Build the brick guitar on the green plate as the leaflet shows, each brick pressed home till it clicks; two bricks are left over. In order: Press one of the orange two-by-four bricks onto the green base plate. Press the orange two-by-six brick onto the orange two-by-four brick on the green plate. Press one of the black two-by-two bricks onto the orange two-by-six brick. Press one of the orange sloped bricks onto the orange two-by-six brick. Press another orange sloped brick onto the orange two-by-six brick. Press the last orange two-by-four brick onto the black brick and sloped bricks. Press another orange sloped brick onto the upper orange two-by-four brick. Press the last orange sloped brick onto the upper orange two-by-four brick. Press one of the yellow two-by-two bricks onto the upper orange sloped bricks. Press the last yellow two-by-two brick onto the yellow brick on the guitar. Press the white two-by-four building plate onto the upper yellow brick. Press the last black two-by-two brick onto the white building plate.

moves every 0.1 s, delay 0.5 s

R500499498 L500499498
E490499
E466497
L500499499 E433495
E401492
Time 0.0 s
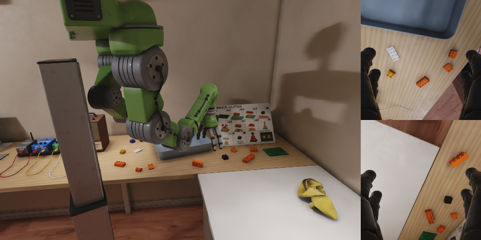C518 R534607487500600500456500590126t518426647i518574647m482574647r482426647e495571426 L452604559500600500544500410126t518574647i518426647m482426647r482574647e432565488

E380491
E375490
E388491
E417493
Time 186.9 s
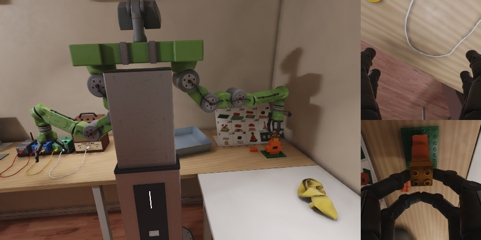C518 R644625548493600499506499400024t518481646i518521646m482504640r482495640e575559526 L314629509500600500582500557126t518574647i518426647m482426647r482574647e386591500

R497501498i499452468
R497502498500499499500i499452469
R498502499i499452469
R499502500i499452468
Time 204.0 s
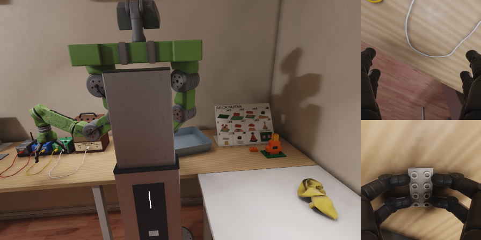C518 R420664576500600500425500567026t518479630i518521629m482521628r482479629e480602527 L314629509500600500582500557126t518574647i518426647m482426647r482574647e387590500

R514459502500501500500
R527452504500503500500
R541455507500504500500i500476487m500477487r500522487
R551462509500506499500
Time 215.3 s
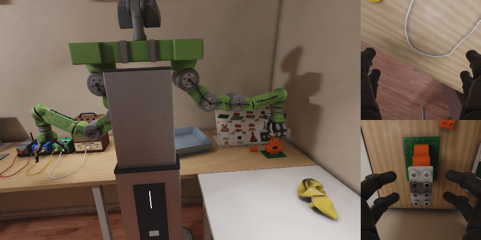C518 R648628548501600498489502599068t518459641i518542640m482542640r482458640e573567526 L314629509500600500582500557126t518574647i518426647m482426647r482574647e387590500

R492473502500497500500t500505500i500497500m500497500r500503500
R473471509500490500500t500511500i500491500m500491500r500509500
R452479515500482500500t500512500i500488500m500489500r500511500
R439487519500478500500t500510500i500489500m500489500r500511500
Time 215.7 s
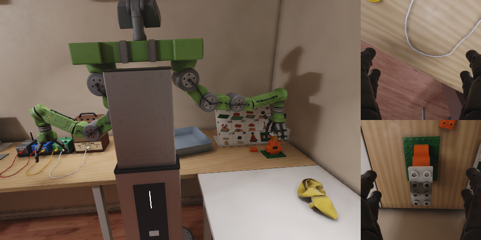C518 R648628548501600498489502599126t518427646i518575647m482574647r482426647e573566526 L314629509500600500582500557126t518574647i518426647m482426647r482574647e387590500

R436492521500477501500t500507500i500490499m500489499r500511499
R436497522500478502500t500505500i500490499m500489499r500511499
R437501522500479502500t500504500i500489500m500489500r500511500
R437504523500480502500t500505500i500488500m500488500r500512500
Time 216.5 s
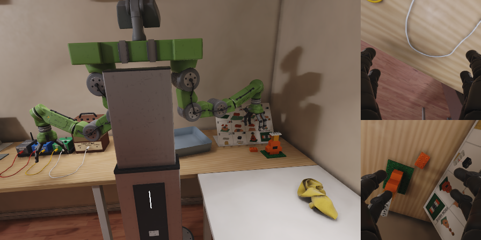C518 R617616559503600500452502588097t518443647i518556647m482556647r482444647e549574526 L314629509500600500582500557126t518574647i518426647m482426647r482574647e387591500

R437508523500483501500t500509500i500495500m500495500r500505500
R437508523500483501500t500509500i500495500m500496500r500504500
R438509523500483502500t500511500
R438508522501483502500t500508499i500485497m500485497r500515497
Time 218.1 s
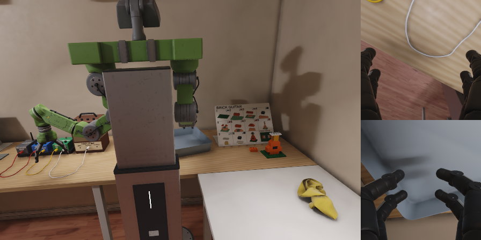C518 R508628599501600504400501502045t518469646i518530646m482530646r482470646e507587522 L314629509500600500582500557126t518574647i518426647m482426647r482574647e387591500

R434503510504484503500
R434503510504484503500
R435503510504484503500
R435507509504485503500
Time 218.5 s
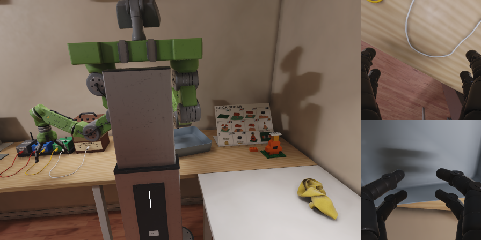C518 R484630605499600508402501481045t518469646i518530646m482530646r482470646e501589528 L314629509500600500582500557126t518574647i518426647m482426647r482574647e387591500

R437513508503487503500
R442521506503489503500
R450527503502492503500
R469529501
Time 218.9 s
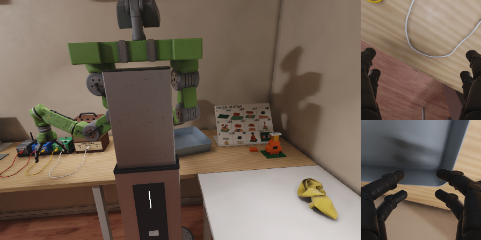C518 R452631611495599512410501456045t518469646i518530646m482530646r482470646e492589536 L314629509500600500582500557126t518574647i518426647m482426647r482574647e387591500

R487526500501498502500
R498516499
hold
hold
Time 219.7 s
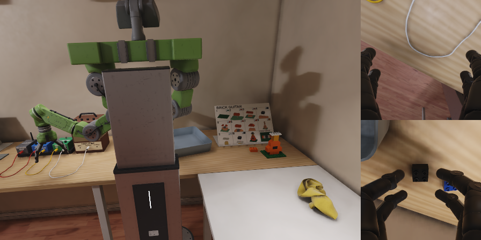C518 R421648615489598514421500439045t518469646i518530646m482530646r482470646e475588545 L314629509500600500582500557126t518574647i518426647m482426647r482574647e387591500

R503500499
hold
hold
hold
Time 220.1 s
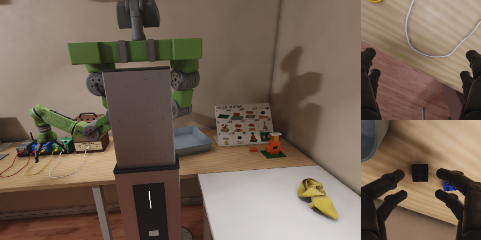C518 R421648615488598515421500439045t518469646i518530646m482530646r482470646e475588545 L314629509500600500582500557126t518574647i518426647m482426647r482574647e387591500

R494502507501501500500
R489507514
R489513514500501500500
R493518509
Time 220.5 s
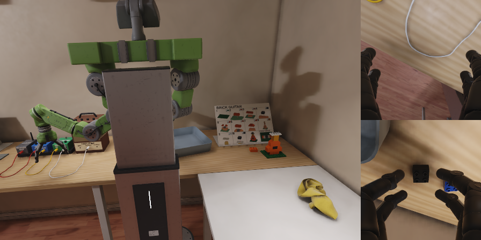C518 R421648615488598515421500439045t518469646i518530646m482530646r482470646e476589545 L314629509500600500582500557126t518574647i518426647m482426647r482574647e387591500

R497517504
R500513500501501501500t500502500i500498500m500498500r500502500
R501508499t500508500i500492500m500492500r500508500
Rt500512500i500489500m500489500r500511500
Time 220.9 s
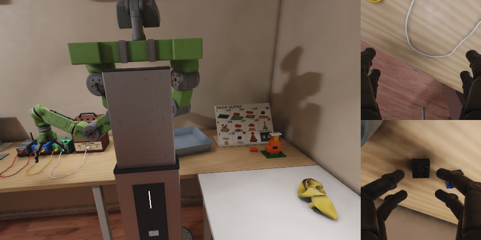C518 R418650619489598515421500439045t518469646i518530646m482530646r482470646e473587548 L314629509500600500582500557126t518574647i518426647m482426647r482574647e387591500

R501500499t500512500i500489500m500489500r500511500
Rt500505500i500495500m500495500r500505500
Rt500512495i500481493m500483494r500517494
Rt500524487i500464481m500468482r500532482
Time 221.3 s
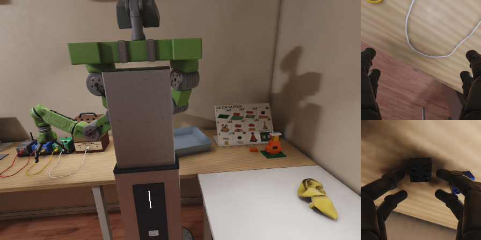C518 R417657621489598515420500440044t518470646i518530646m482530646r482470646e471585551 L314629509500600500582500557126t518574647i518426647m482426647r482574647e387591500

Rt500533481i500453470m500459473r500541473
Rm500472480r500528480
Rt500534482i500452470m500472482r500528482
hold
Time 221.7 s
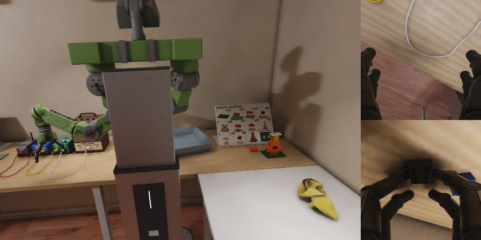C518 R417657621488598516420500440028t518479647i518523647m482519646r482481646e471585551 L314629509500600500582500557126t518574647i518426647m482426647r482574647e387591500

hold
hold
R502485499
R505470499
R514456496500503500500
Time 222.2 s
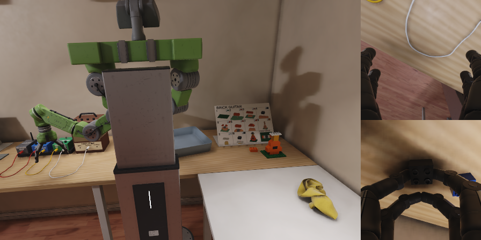C518 R417658621488598515420500440024t518481645i518521646m482505639r482495640e471586551 L314629509500600500582500557126t518574647i518426647m482426647r482574647e387591500

R527449492500506500500
R540450489500510500500
R549458488499514499500
R557469487499520499500
R561478488499525499500
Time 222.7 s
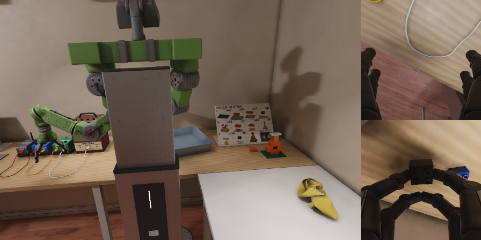C518 R418650621488598516420500441024t518481645i518521646m482505640r482495640e472585550 L314629509500600500582500557126t518574647i518426647m482426647r482574647e387591500

R564486488498529499500
R566489488499531499500
R566491488499531499500
R566491488499531499500
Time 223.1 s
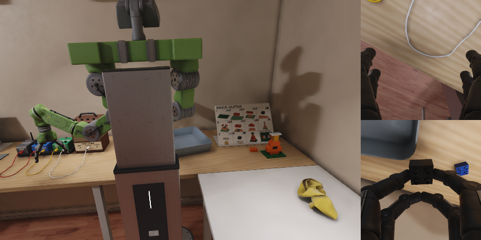C518 R435630616491598518411500455024t518481645i518521646m482505640r482495640e481587543 L314629509500600500582500557126t518574647i518426647m482426647r482574647e387591500

R567492488499530499500
R566492487499529499500
R566492486499527499500
R566493485499525499500
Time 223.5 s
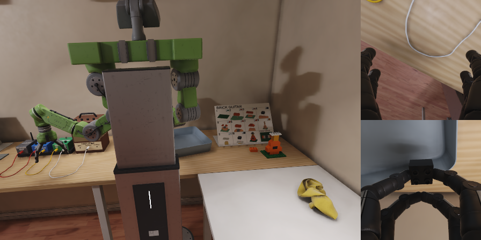C518 R462624611498598520400499495024t518481645i518521646m482505640r482495640e492591534 L314629509500600500582500557126t518574647i518426647m482426647r482574647e387591500

R566494484499523499500
R566494482499521499500
R566495481500519499500
R566495481500517499500
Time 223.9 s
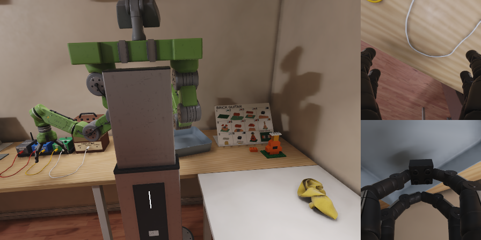C518 R486621606505598519405499532024t518481645i518521646m482505640r482495640e501592526 L314629509500600500582500557126t518574647i518426647m482426647r482574647e386591500

R566496480499515499500
R565496479499514499500
R564497478500513499500
R565497477500512499500
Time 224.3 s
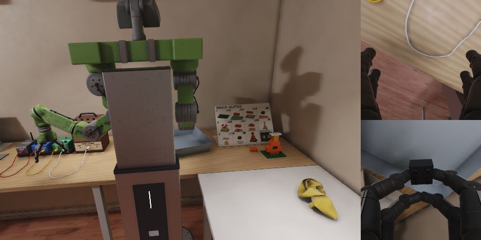C518 R517618598511598515423499564024t518481645i518521646m482505640r482495640e506591520 L314629509500600500582500557126t518574647i518426647m482426647r482574647e386591500

R565497477499511499500
R565497478499511499500
R565497478500511499500
R565497477500511498500
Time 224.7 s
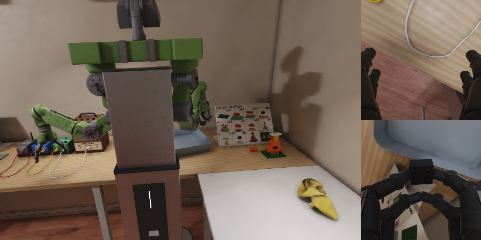C518 R544617589514598512439499579024t518481645i518521646m482505640r482495640e511590518 L314629509500600500582500557126t518574647i518426647m482426647r482574647e386591500

R565496477500511498500i499452469m500472480r500529480
R565496477499511499500
R565496478500511499500
R564496478500511499500
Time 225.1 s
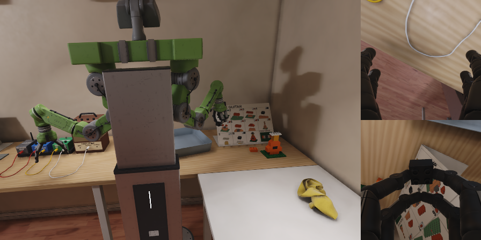C518 R571616579515598509452499588024t518481645i518521646m482505640r482495640e517589520 L314629509500600500582500557126t518574647i518426647m482426647r482574647e386591500

R564496477500511499500
R565496477500511499500
R564497476500510498500
R563497476500509498500
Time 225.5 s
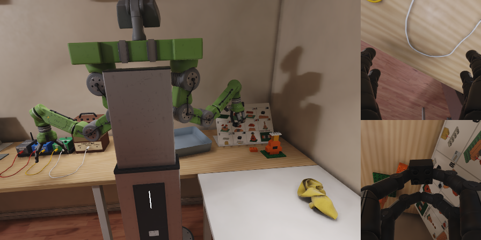C518 R598614569517598506467500594024t518481645i518521646m482505640r482495640e530587524 L314629509500600500582500557126t518574647i518426647m482426647r482574647e386591500

R561498475501507498500
R556500476501505498500
R538508482
R519514490
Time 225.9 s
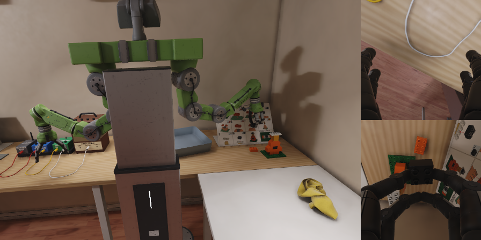C518 R625613560517598503482500598024t518481645i518521646m482505640r482495640e548582526 L314629509500600500582500557126t518574647i518426647m482426647r482574647e386591500

R506511496
R501503498
hold
hold
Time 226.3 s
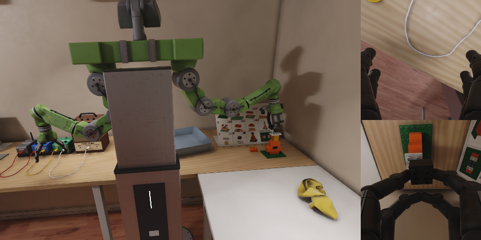C518 R649614550518598502491500600024t518481645i518521646m482505640r482495640e566573526 L314629509500600500582500557126t518574647i518426647m482426647r482574647e386591500

R500499499500501499500
hold
R499500499
R499501499501499500500
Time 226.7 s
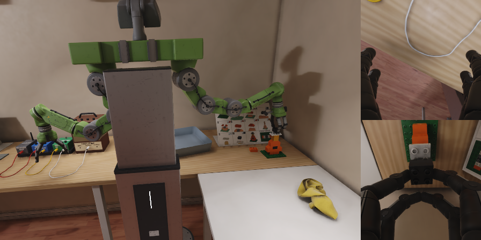C518 R652618548519598502491500600024t518481645i518521646m482505640r482495640e569573525 L314629509500600500582500557126t518574647i518426647m482426647r482574647e386591500

R499502499
R499503499
R499502499
R499501499
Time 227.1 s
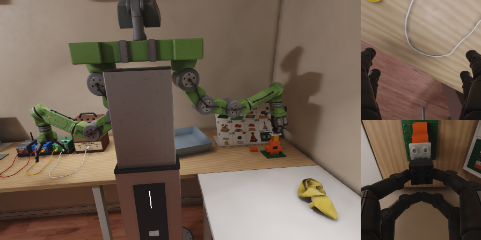C518 R652618548520598502492500600024t518481645i518521646m482505640r482495640e569574525 L314629509500600500582500557126t518574647i518426647m482426647r482574647e386591500

R499501499
Ri499451468
R500501500
R500502500
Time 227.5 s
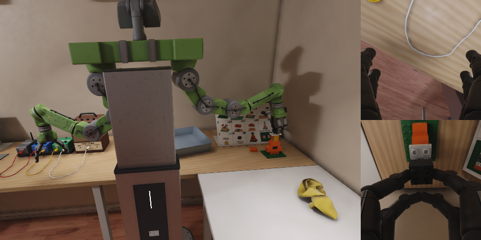C518 R652619548519598502491499600024t518481645i518521646m482505640r482495640e568574524 L314629509500600500582500557126t518574647i518426647m482426647r482574647e387591500

R499504499
R499506499
R499508499t501533483i499452469
R499509499
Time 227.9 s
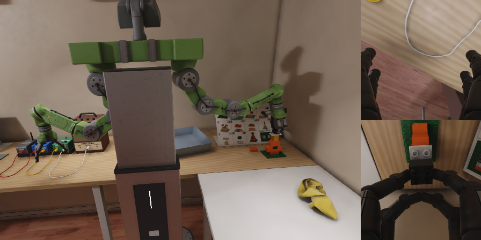C518 R652620548519598502491499600024t518481645i518521646m482505640r482495640e568575524 L314629509500600500582500557126t518574647i518426647m482426647r482574647e386591500

R499509499
Ri499452469
hold
hold
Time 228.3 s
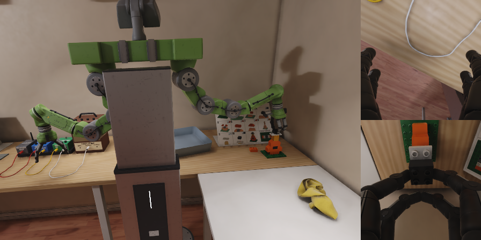C518 R652620548520598503491499600024t518481645i518521646m482505640r482495640e568575524 L314629509500600500582500557126t518574647i518426647m482426647r482574647e387591500

R499503499
R499500499
R500498500
R500497500
R499497499
hold
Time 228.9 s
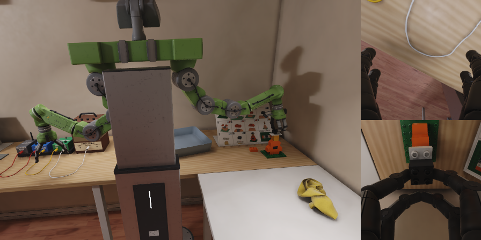C518 R652621548520598503491499600024t519481645i518521646m482505640r482495640e568575524 L314629509500600500582500557126t518574647i518426647m482426647r482574647e387591500

hold
hold
hold
hold
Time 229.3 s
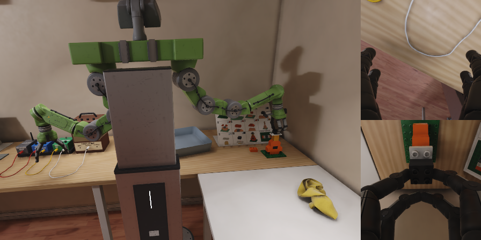C518 R653621548519598502491499600024t519481646i518521646m482505640r482495640e568575524 L315629509500600500582500557126t518574647i518426647m482426647r482574647e386591500

R498498499
hold
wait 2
R499498500
hold
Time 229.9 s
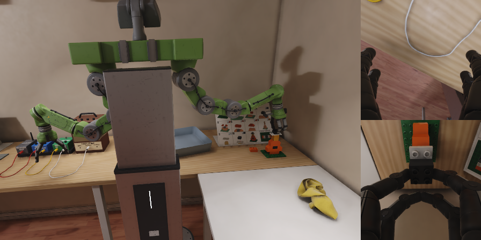C518 R653621548520598502491499600024t519481646i518521646m482505640r482495640e568575524 L314629509500600500582500557126t518574647i518426647m482426647r482574647e386591500

hold
hold
R499499499t499530485i500455473m500474483r500526483
R499500499t500514495i500477492m500487494r500513494
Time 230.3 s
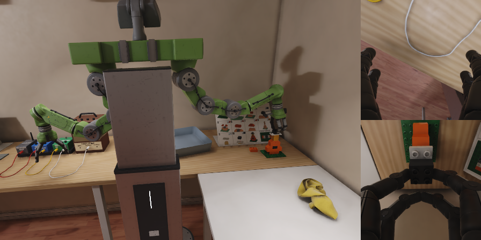C518 R652620548520598503491499600024t519481646i518521646m482505640r482495640e568575524 L314629509500600500582500557126t518574647i518426647m482426647r482574647e386591500

Rt501500500i500500501m500499500r500501500
R499500499t501499500i500501500m500501500r500499500
Rt500499499i500501499m500501499r500499499
Rt500499499i500501499m500501499r500499499
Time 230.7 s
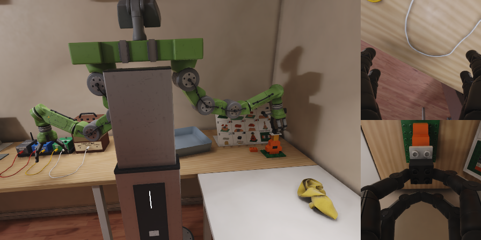C518 R652620548520598502491499600024t519481646i518521646m482505640r482495640e568575524 L314629509500600500582500557126t518574647i518426647m482426647r482574647e386591500

Rt500497500i500503500m500503500r500497500
Rt499489500i500510500m500517503r500483503
Rt499490501m500519505r500481505
Rt499494500i500505500m500518504r500482504
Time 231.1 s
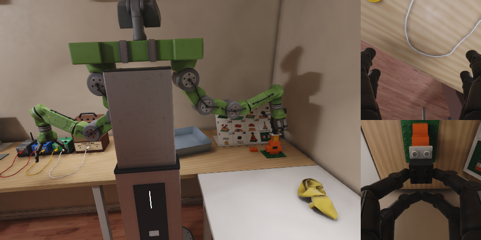C518 R652621548520598503491499600028t519479646i518523647m482506642r482494642e568575524 L314629509500600500582500557126t518574647i518426647m482426647r482574647e386591500

Rt500500501i500500501m500511503r500489503
R499497499t500499500i500501500m500508501r500492501
R498487499t500493500i500507500m500511501r500489501
R494478499t500488500i500511500m500514500r500486500
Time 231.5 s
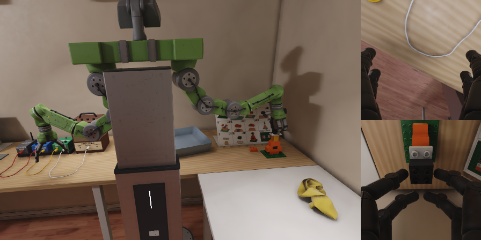C518 R652621548520598503491499600041t519472646i518529646m482515643r482485643e568575524 L314629509500600500582500557126t518574647i518426647m482426647r482574647e386591500

R477480499500500501500
R457489498499500503500
R445499497499500503500
R442506498499500503500
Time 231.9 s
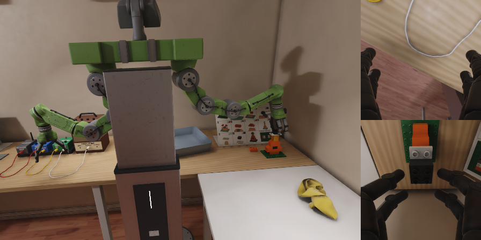C518 R652621548520598503491499600047t518469647i518532647m482529646r482471646e568575524 L314629509500600500582500557126t518574647i518426647m482426647r482574647e386591500

R442510498499500504500
R443511498499500505500
R446511498499500505500
R450510498499500504500
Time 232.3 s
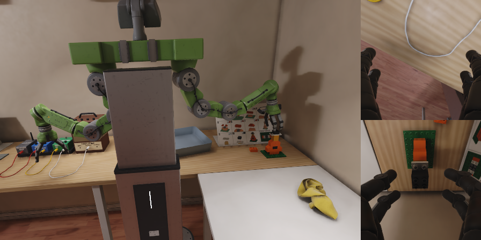C518 R640613548518598502491499600069t518457647i518542647m482542646r482458646e562577523 L315629509500600500582500557126t518574647i518426647m482426647r482574647e387591500

R460508498e469502491 Le500501500
R473506498499500503500
R486503499
hold
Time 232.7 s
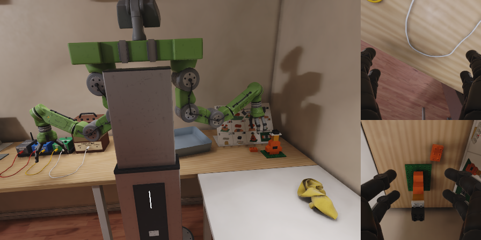C518 R619617548515599502491500600070t518457647i518543647m482543646r482457646e544586520 L314629509500600500582500557126t518574647i518426647m482426647r482574647e387591500

hold
hold
hold
hold
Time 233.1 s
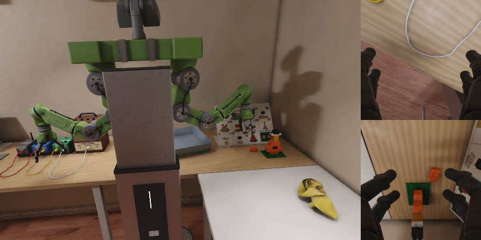C518 R602620547512599501491500600070t518457647i518543647m482543646r482457646e531588517 L314629509500600500582500557126t518574647i518426647m482426647r482574647e386591500

R500500499
R500501499
hold
hold
